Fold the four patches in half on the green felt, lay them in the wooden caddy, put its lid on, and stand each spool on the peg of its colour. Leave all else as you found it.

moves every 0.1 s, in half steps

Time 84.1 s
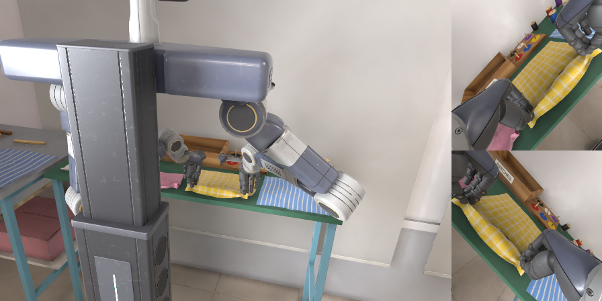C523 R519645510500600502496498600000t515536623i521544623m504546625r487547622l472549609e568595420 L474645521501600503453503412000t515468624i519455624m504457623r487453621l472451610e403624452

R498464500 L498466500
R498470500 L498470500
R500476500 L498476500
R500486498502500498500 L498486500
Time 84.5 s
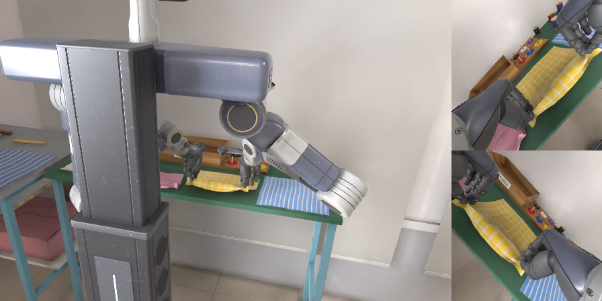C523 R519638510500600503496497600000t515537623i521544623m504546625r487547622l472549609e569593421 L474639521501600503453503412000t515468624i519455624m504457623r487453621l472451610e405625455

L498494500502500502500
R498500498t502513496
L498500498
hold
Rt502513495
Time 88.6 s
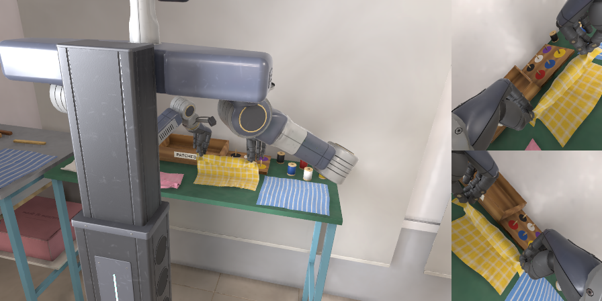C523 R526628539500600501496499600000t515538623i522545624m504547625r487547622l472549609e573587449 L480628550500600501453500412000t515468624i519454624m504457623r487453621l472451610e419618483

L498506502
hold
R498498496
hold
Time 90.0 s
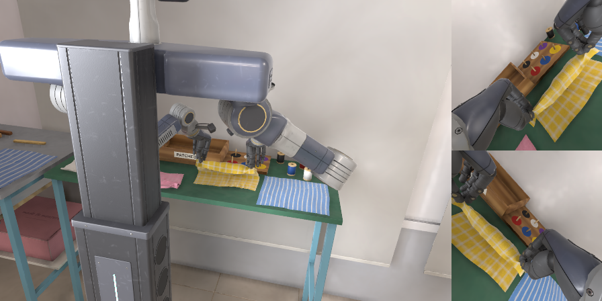C523 R526634537500600500496500600000t515538623i522545624m504547625r487547622l472549609e571590446 L480634546500600500453500412000t515468624i519454624m504457623r487453621l472451610e417620478

R497526486e497508486 L494526480
R497528486 L493528483
R497528486 L493530485
R495528488 L495530486
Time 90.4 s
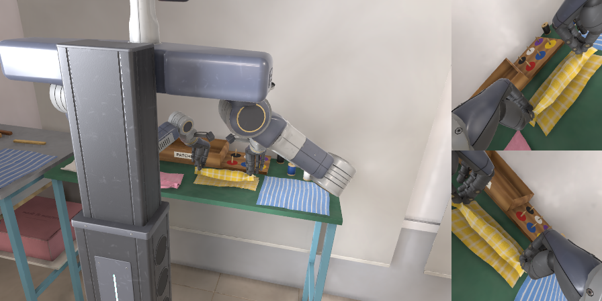C523 R526641534500600500496500600000t515538623i522545624m504547625r487547622l472549609e570593442 L479640542500600500453500412000t515468624i519454624m504457623r487453621l472451610e414622473

R497526490 L495528488
R497524492 L495528490
R498520494 L495524492
R498518494 L496520494
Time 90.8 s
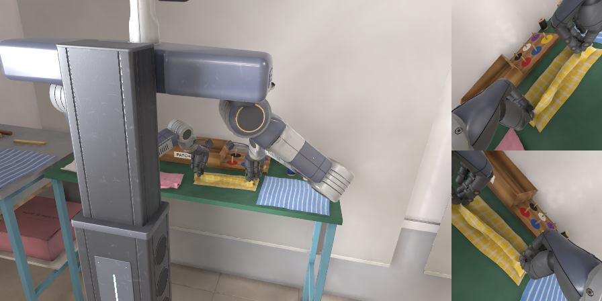C523 R525646533500600500496500600000t514538623i522545624m504547625r487547622l472549609e568595440 L479646541500600500453500412000t515468624i519454624m504457623r487453621l472451610e412623469

R500510496 L498512496
R500502498
hold
hold
R498500496t502512496i498494497m501496498l500501500 L496498496t502484495i501508497m501500500r500499501l500499500
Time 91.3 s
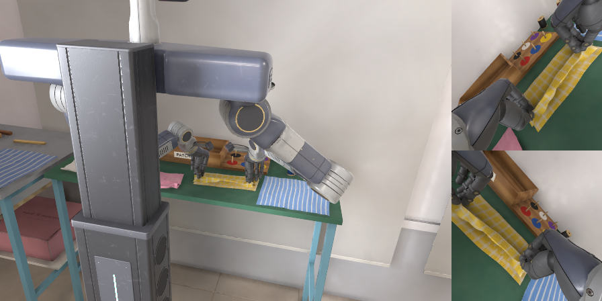C523 R525647533501600500496500600000t514538622i521545624m504547625r487547622l472549609e568596439 L479647540500600500453500412000t515468624i519454624m504457623r487453621l472451610e412623468

R498500494t501503499i500503501m500505500r499508501l497508501 L496500494t501492497i502498500m500491502r499491502l499492501
R497500492t501489501i501518502m499521502r498523502l498517501 L495500492t500505500i502483503m500480503r499479501l498480501
R497500490t501481502i501526501m500523501r499522500l500523500 L497500490t500514501i501475502m499470504r499476500l501475500
R495498490i500523501m500516500r501514499 L497498490t500516502i500479501m500479501r501485499l502482499
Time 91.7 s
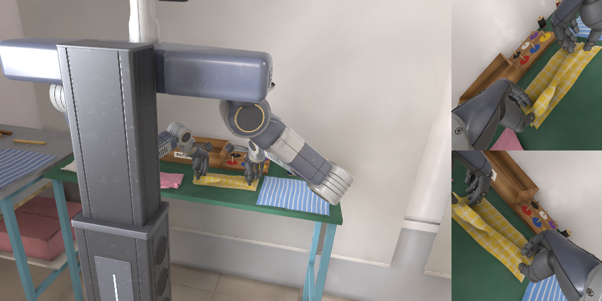C523 R525647531501600500496500600018t515529623i522560626m504564627r486566623l470565610e568596438 L478647539500600500453500412018t515472624i521440626m504437626r486434623l471432611e411624467

R495498490i499514500m500510499r502508498l501510499 L497498490t500509501i500486499m500488499r501491499
R495498488m500506499r501505499l501506499 L497498490l501497499
R495498488 L497500488
R495498488l501502500 L495500486l500499500
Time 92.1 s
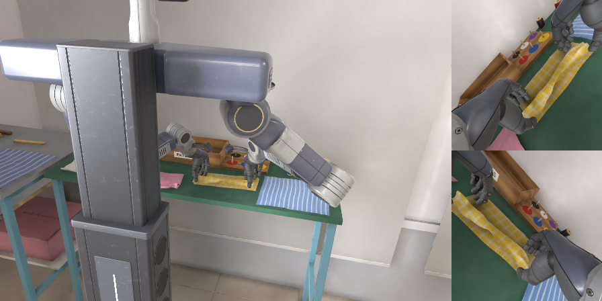C523 R525647529501600500496500600040t515519624i521574626m504574626r487574622l472576609e568597436 L478647537500600500453500412040t515481625i521426625m504426626r487426622l473424609e410624465

R495498488 L495498486
R495498486 L497498488
R495498486 L497498488
R497494486e506494494 L495494486
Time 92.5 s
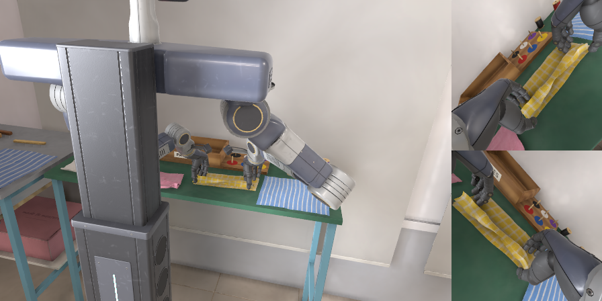C523 R524647527500600500496500600040t515519624i521574626m504575625r487575622l472577609e568597434 L477647534500600500453500412040t515481625i521426625m504425626r487425622l473423609e409624463

R497488484 L495488484
R495484482 L495482484
R492480481 L495480484
R494478478 L495478482
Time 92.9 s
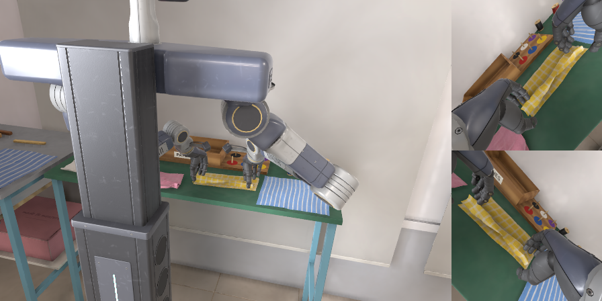C523 R523644523501600500496500600040t515519624i521574626m504575625r487575622l472577609e569596432 L476644532500600500453500412040t515481625i521426625m504425626r487425622l473423609e409624462

R494476476 L494478480
R492474475 L494474480
R492472475 L494472480
R492470473 L494470480
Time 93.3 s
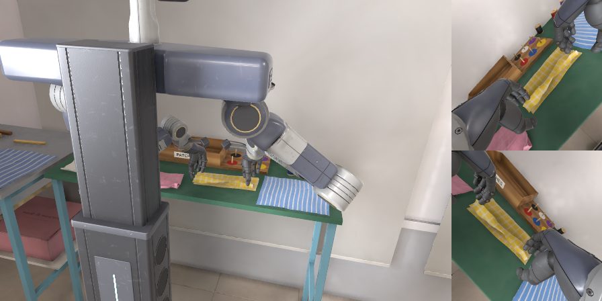C523 R522638518501600500496500600040t515519624i521574626m504575625r487575622l472577609e570594429 L475638528500600500453500412040t515481625i521426625m504425626r487425622l473423609e409624462

R492470473 L495470482
R494480480 L495480488
hold
hold
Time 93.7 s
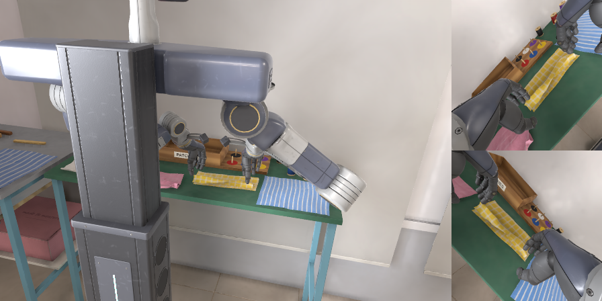C523 R521634514501600500496500600040t515519624i521574626m504575625r487575622l472577609e570593426 L475634525500600500453500412040t515481625i521426625m504425626r487425622l473423609e409624462

hold
hold
R498498498 L498498498
B500494500
B500484500
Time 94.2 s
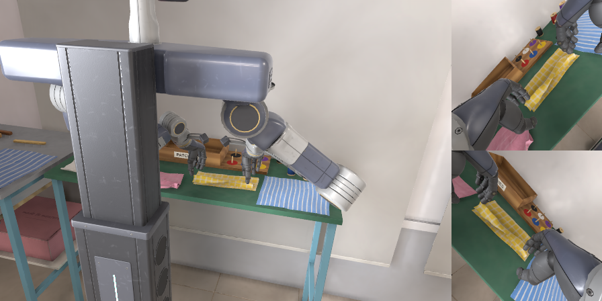C523 R521634514501600500496500600040t515519624i521574626m504575625r487575622l472577609e571593426 L475634525500600500453500412040t515481625i521426625m504425626r487425622l473423609e410624462

B500473499
B499462499
B499453499
B499447499
